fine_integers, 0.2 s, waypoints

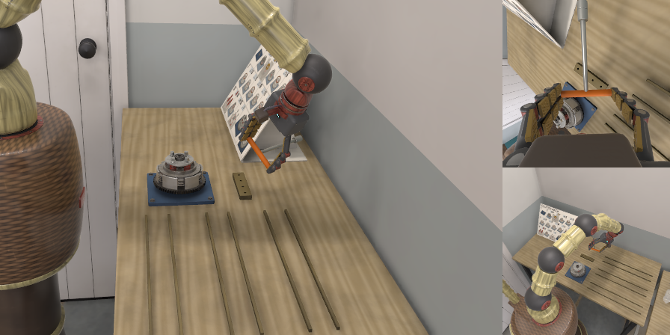R 626 27 950, -29 45 -84, 52 -67 -53, 93. Base. Camera 469 -1273 1544, 10 89 -44, 100 -8 6
62605,2668,95049,-24544,-8253,1919,9317,0,0,0

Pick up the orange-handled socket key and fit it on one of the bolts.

59920,3068,97338,-24052,-4639,3528,8416,7,-13,-2
